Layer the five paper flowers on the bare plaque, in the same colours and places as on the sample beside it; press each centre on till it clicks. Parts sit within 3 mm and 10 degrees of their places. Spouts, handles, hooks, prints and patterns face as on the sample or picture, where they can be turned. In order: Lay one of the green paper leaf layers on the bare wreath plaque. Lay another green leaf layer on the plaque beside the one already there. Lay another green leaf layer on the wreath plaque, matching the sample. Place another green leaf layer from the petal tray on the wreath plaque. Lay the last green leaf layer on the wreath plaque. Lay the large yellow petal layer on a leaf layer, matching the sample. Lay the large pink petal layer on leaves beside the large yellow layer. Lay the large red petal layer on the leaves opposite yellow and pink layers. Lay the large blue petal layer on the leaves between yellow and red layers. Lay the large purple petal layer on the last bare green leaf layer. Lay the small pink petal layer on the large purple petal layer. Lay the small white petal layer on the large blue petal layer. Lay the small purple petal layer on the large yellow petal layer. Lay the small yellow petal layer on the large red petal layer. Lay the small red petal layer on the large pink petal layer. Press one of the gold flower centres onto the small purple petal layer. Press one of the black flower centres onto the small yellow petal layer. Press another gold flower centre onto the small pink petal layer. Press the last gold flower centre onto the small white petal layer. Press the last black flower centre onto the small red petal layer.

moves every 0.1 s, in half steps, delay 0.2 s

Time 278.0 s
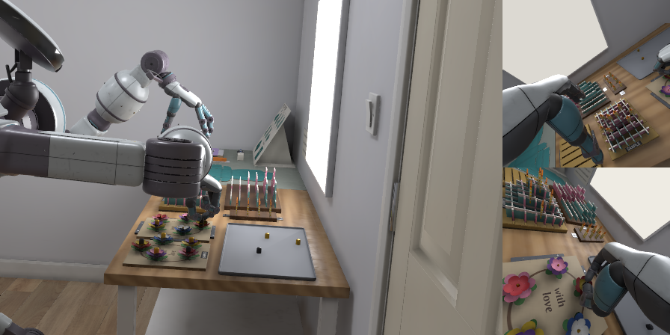C511 R475629706500600501572499569000t524544633i527570636m509556579e464566572 L452577794500600501400500504118t521514652i530370654m506370654e348603808

R500520500
R500500500
R500500500
hold
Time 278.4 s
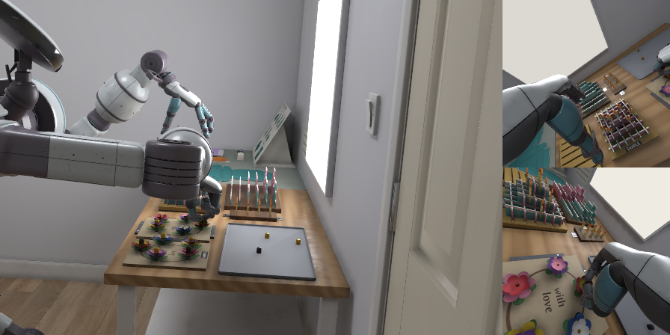C511 R475630706500600501572499569000t523544633i527570635m509556579e464566572 L452577794500600501400500504118t521514652i530370654m506370654e348603808

hold
hold
hold
Rt501508496i501493496
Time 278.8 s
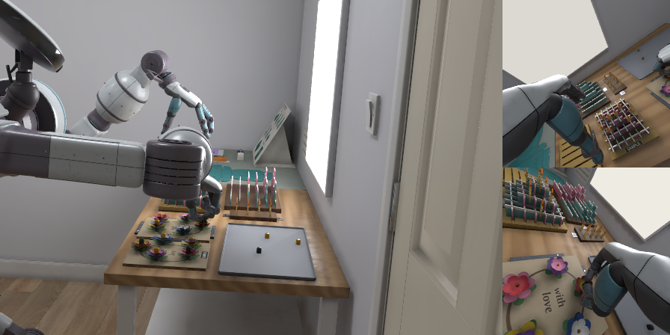C511 R475630706500600501572500569000t523544634i527570636m509556579e464566572 L452577794500600500400500504118t521514652i530370654m506370654e348603808

R498500500t500503499i500497499
Rt500499500i500501500
R500498500
R500494500t500498500i500501500
R502490498t500498500i500502500
R508486497t500497500i499504500m500499503
R518484495t501497500i500505500m500499508
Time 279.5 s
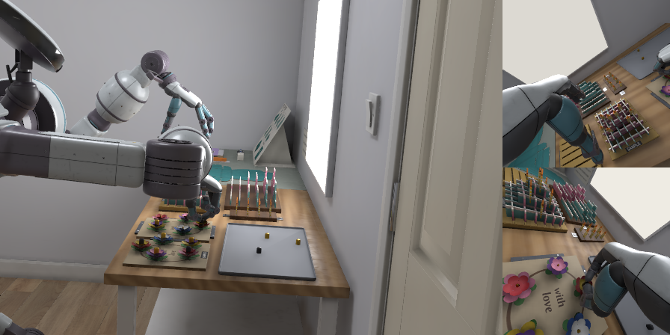C511 R475629706500600500572500569000t523543634i527571636m509556579e464566572 L452577794500600500400500504118t521514652i530370654m506370654e348603808

R541486489i500504500m500498509
R565492482t501499500i500502500m500499509e497490482
R588496475m500500506e497492480
R596498472m500501504e497496482
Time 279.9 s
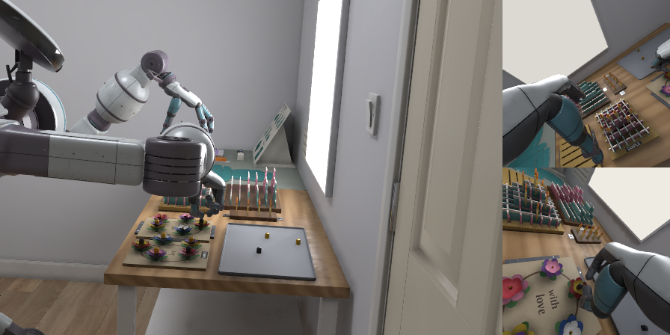C511 R479626705500600500572500569005t524540634i527576636m509554586e464565571 L452577794500600500400500504118t521514652i530370654m506370654e348603808

R598500470e497502484
R600500472e497502488
R600500472m500500501e498504494
R600500472e498506494
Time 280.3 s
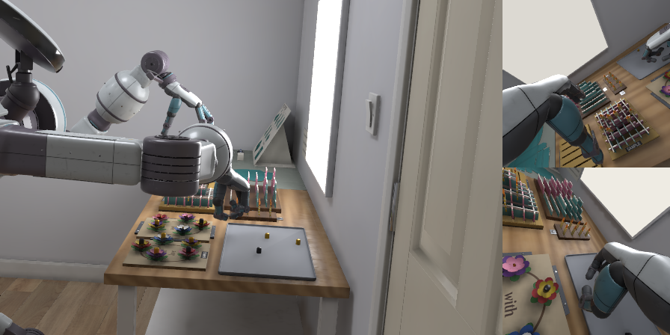C511 R497626700500600500572500569006t524539634i527576636m509554592e464563567 L453577794500600501400500504118t521514652i530370654m506370654e348603808

R600500470e500506500
R600500470e502506506
R598500472e502506508
R596500474e503508516
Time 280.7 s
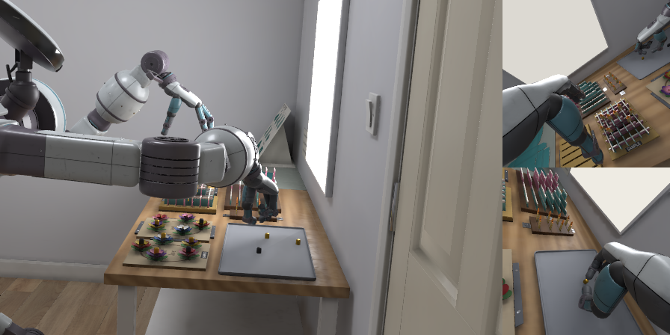C511 R517626694499600500572500569005t524539634i527576636m509554593e463564566 L452577794500600501400500504118t521514652i530370654m506370654e348603808

R588504475e503510518
R575508479e503512518
R553516485
R535520490
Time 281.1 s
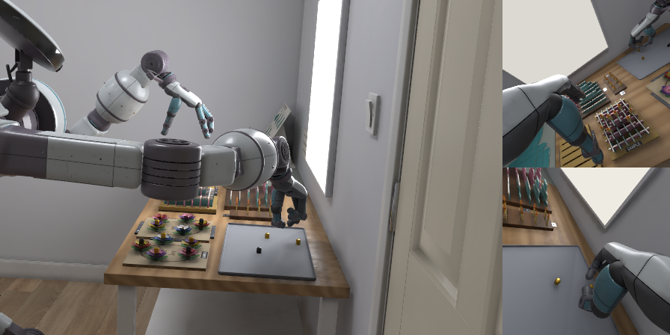C511 R537626688499600500572500569005t524539634i527576636m509554593e464566569 L452577794500600501400500504118t521514652i530370654m506370654e348602808

R516520495
R506516498
R500510502
R500506502
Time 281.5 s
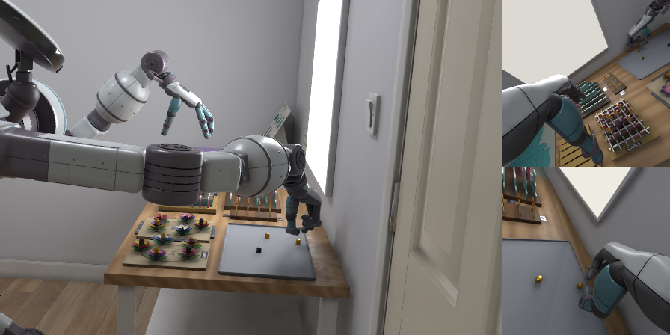C511 R545630686499600500572500569005t524539634i527576636m509554593e464569571 L453577794500600501400500504118t521514652i530370654m506370654e348603808

hold
hold
hold
R496504504
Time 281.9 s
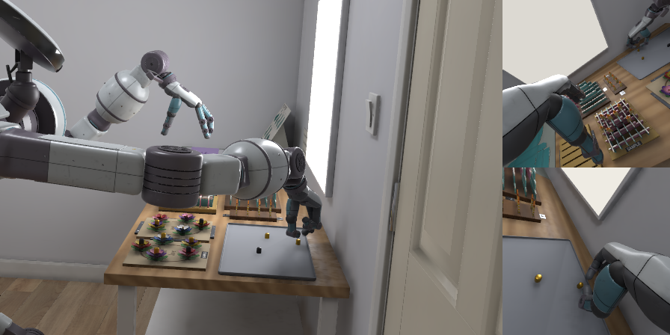C511 R545631686500600500572500569005t524539634i527576636m509554593e464570572 L452577794500600500400500504118t521514652i530370654m506370654e348603808

R494510508
R492516507
R496518506
R498514502
R500510500
